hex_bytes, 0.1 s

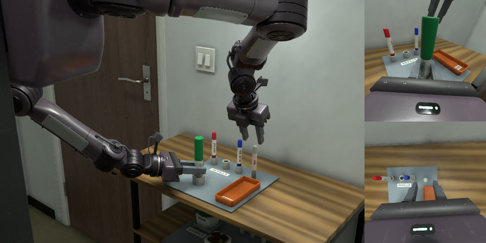R 201 487 1182, 23 92 31, 79 1 -61, 40. L 47 581 1176, 96 18 20, 20 1 -98, 23. Base. Camera 639, 0 34 94, 100 1 0

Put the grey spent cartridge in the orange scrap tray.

80A80888F800800800A23800800800800800800FFF800800800
